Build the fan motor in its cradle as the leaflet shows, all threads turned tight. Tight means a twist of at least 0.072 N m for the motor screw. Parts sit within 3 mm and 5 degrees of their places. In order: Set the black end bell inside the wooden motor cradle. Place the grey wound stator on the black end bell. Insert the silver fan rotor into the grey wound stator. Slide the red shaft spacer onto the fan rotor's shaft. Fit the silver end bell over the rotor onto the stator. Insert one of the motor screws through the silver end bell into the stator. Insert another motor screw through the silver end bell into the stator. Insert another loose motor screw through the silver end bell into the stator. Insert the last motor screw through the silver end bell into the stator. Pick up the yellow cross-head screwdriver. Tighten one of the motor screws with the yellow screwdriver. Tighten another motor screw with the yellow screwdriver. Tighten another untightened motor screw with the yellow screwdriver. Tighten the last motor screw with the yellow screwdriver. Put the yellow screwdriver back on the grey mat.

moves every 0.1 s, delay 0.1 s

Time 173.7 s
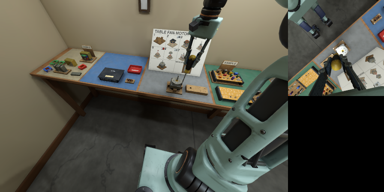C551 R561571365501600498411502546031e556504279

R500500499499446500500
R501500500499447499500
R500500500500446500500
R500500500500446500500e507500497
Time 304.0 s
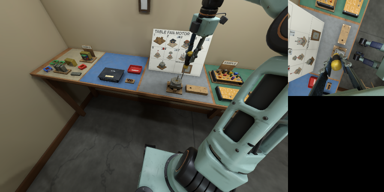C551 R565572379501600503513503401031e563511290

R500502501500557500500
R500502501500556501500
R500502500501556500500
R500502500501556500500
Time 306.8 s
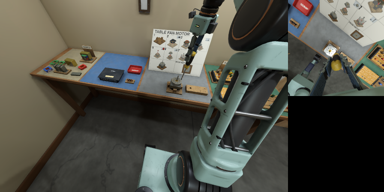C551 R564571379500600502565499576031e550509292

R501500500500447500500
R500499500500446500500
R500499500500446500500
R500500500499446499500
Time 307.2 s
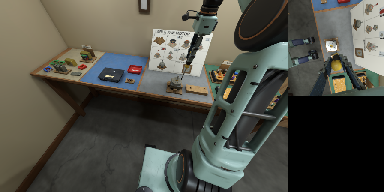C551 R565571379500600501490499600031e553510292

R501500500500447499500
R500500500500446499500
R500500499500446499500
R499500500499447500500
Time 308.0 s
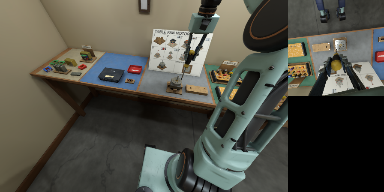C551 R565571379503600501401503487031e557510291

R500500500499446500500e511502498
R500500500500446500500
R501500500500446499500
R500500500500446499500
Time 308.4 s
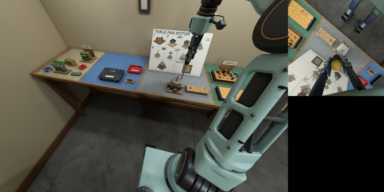C551 R565571379502600502441503419031e561510290

R500500500500447499500
R500499500500446500500
R500500500500446500500
R500500500500447499500
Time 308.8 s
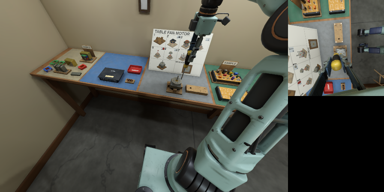C551 R565571379501600503518503402031e564511290

R500500500500451499500
R500501500500468500500
R501503500500488500500
R500504500
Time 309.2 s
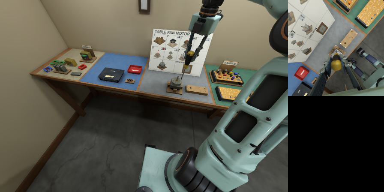C551 R565571379500600504569502427031e567512289

R499504500500504500500
R500503500500523500500
R500503500500544500500
R500503501500553500500
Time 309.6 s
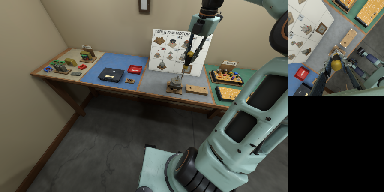C551 R565572379501600503551502414031e565511289

R500502501500556501500e493499501
R500502501500556501500
R500502500501556500500
R500502500501556500500
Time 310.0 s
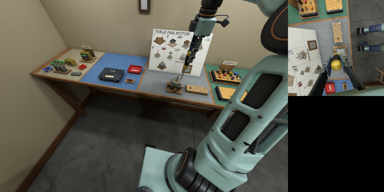C551 R565572379502600502472503404031e561510290

R500502501501557500500
R501502502500556501500
R501502501500556500500
R500502501501557500500
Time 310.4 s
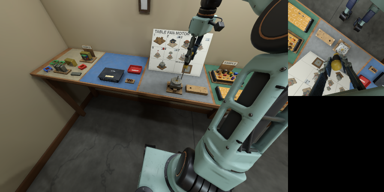C551 R565572379502600501410502456031e558510292

R500502500501556500500
R501502501501556500500
R501502501500555500500
R500502501500556500500
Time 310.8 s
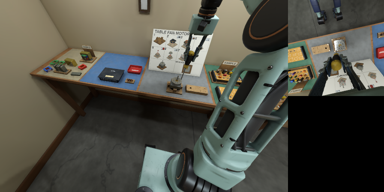C551 R564572379501600500407501536031e555510292

R500502500500556500500e496499500
R500502500501556500500
R501502500500556500500
R501502501500556500500
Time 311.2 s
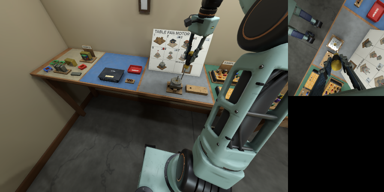C551 R564572379500600500463499593031e553510292

R500502501500556500500
R500502500500555500500
R500502500500556500500
R500502500500556500500
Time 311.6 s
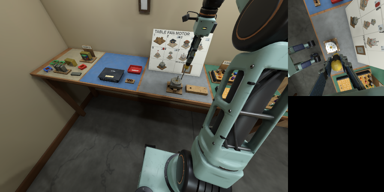C551 R564572379499600501543499590031e550509292

R500502500500552500500
R501502500500533500500
R501502501500513500500
hold
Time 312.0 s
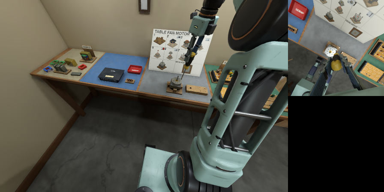C551 R565572379499600502587500550031e548509292

hold
R500498500500493499500
R500496500500484499500
R500495500500469499500
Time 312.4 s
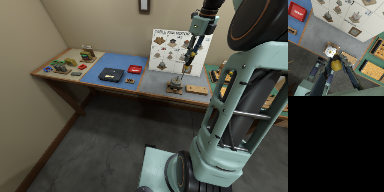C551 R564572379499600502583500556031e548509292

R500498500500455499500
R500500500500448499500e509501501
R500500500499446500500
R501499500499446500500
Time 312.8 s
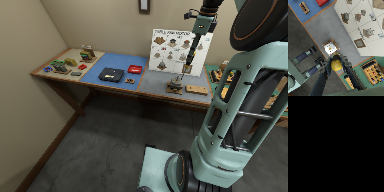C551 R564571379500600501531499595031e551510292

R500500500500446500500
R500500499500447499500
R500499500500447499500
R500500500499446500500
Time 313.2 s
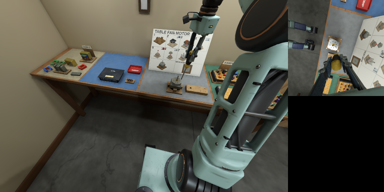C551 R565571379501600500453500588031e553510292

R500500500499446500500
R500500500500447499500
R500500500500446499500
R500500500500446499500
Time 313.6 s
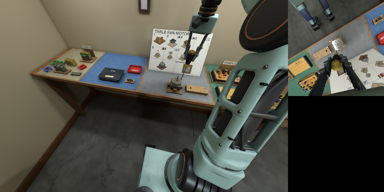C551 R565571379502600500404502527031e556510292

R501500500500447500500
R500499499500447500500
R500500500500446499500e510501497
R500500500500446499500
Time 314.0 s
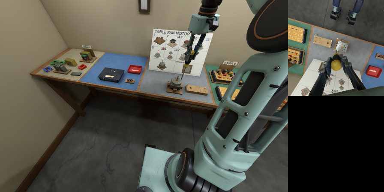C551 R565571379502600502414503449031e559510291

R500500500499447499500
R500500500499446499500
R500500500500446499500
R500500500500447500500
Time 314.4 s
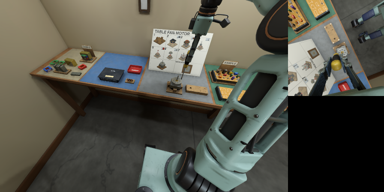C551 R565571379503600502478503403031e562510290

R500499500500446500500
R500500500500447500500
R500500499500450499500
R500501500500469499500
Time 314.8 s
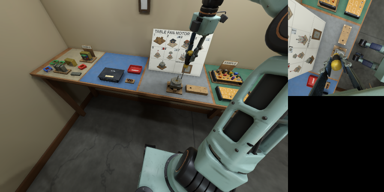C551 R565571379501600503554502416031e566511289

R500502500500488500500
R500504500
R500504500500504500500
R500503500500523500500
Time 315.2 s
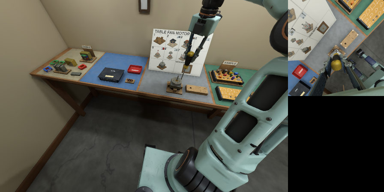C551 R565572379501600504569502427031e566512290

R500503501500542500500
R500503501500551500500
R500502501500553500500
R501502500500554501500e494498500
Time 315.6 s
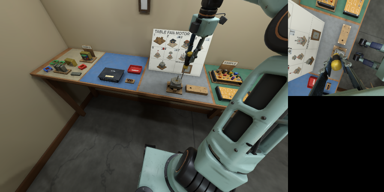C551 R565572379502600503515503401031e563511290

R501502500501553501500
R500502501501553500500
R500502501500553500500
R500502501500554500500
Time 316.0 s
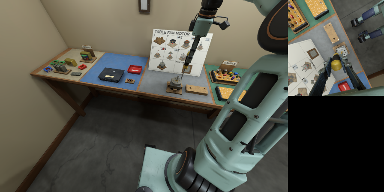C551 R565572379502600502441503420031e560510291

R501502501501554500500
R500502501500554500500
R501502501500554500500
R501502501501554500500
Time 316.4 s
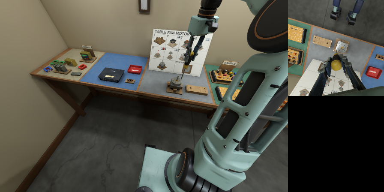C551 R565572379501600500401501486031e557510292

R501502500501554500500
R500502501500554500500
R500502501500554499500
R500502501500554499500e497499500
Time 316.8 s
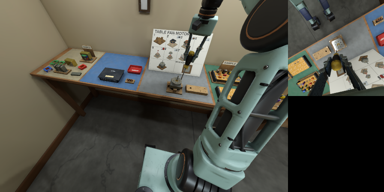C551 R564572379500600500421500561031e554510293

R501502500500553500500
R502502500501553500500
R501502500500553500500
R500502500500554500500
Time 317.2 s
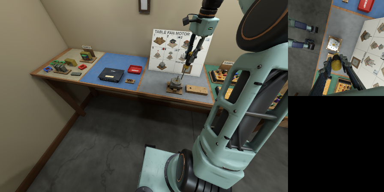C551 R564573379499600501487499599031e552510292

R501502500500554500500
R500502500500554500500
R501502501500551500500
R501502501500533500500
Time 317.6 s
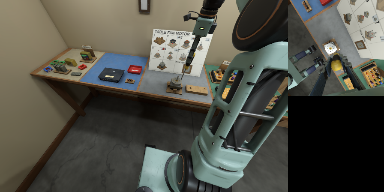C551 R564573379499600502560499580031e550509292

hold
R500502500
hold
hold
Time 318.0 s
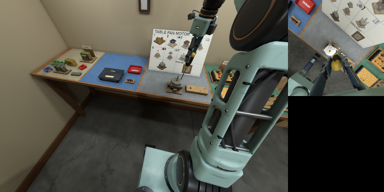C551 R564573379499600502574500568031e549509292

R501499501500496500500
R501496500500486500500
R500495500500468499500
R499495500500453498500
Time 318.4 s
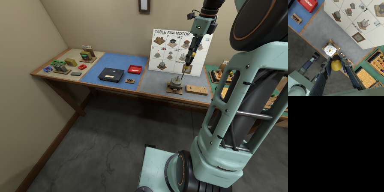C551 R565572379499600501562500578031e550509292

R500497500500446499500
R501498500499445500500
R501498500499446499500
R500499500500446499500
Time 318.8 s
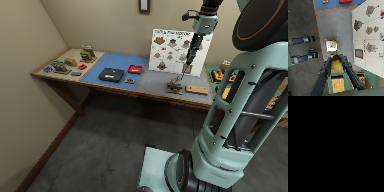C551 R565570379500600500487500599031e552510293

R500498500500445500500
R500498500500445500500e509502499
R500498500500444499500
R500498499500445499500
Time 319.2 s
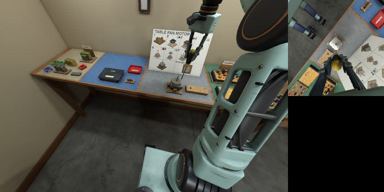C551 R565570379501600500419501558031e555510292

R500498500499445499500
R500499500499445499500
R500499500500445499500
R501497500500448499500
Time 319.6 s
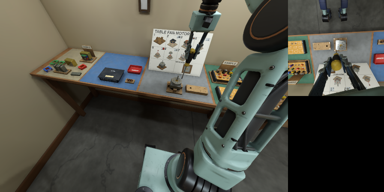C551 R565569379502600501402502480031e557510291

R505493504499462497500
R509491509498478494500
R512495512497484491500
R515502513497485490500
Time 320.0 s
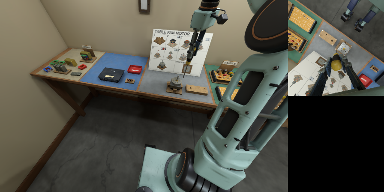C551 R567566381508600501424507435031e558513296

R516508514497485491500
R516510513497485491500
R517513513496484490500
R517514513495484490500
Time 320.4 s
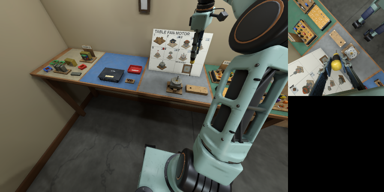C551 R574569387523597499443513419031e558517302

R516515513494485491500
R516517513494485491500
R515518512494485491500
R515520512494485491500
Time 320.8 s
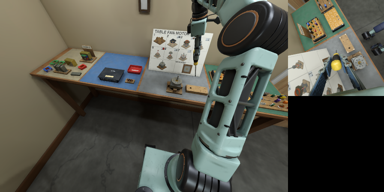C551 R581577393536593497465511407031e557522308

R513523511493486492500
R511525510493487492500
R507526507494490493500e503508508
R501524503496494496500e503505504
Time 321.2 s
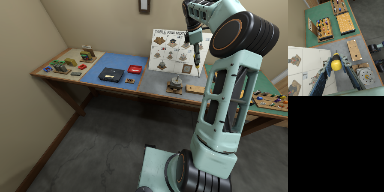C551 R587587398548587496486504401031e557526313

R490522501499497501500
R480521501501499505500
R476527502501500508500
R479529502501500509500
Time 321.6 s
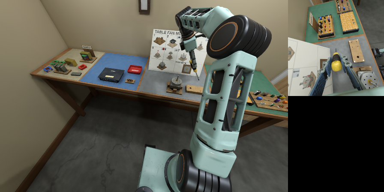C551 R581596399548588497490502401032e557527314

R482530501501500509500
R482529501501500508500
R485531502500500508500
R488531501500500508500
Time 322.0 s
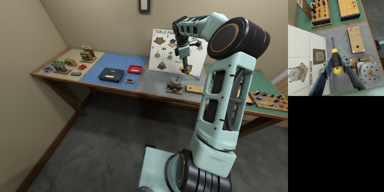C551 R573609399537593498490502401032e559529315

R492527501501500507500
R495523500501500505500
R497518500501500504500
R498513500500500503500
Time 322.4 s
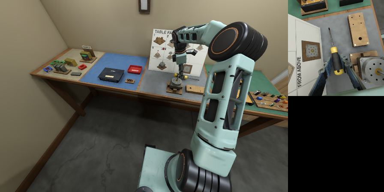C551 R570620399529596499490502400032e562531316

R499507500500500502500
hold
hold
R499504500500500501514
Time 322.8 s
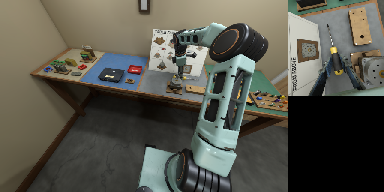C551 R570622400527596499490502400031e562531317

hold
hold
hold
R501497500
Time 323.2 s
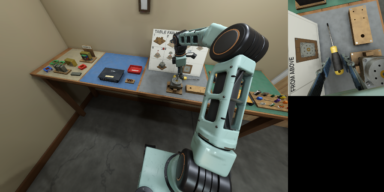C551 R570623399526596499490502400045e562531316

R500486501
R500473500
R499465498500502501500
R499464497500506502500
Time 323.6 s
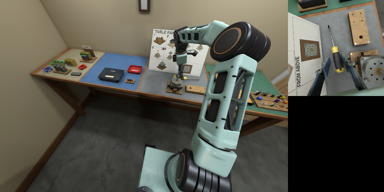C551 R570615399526596499490502401046e562529314

R499463494501511504500
R498463491502515506500
R498462490502517507500e504492490
R497462490502517507500e504493491
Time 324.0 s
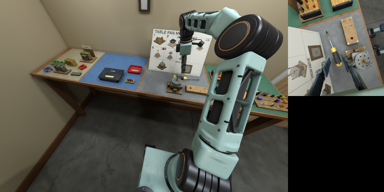C551 R569599396519598498472503404046e562525310

R497467491502515506500
R498471493501513505500
R498480495501509504500
R499489497500506502500
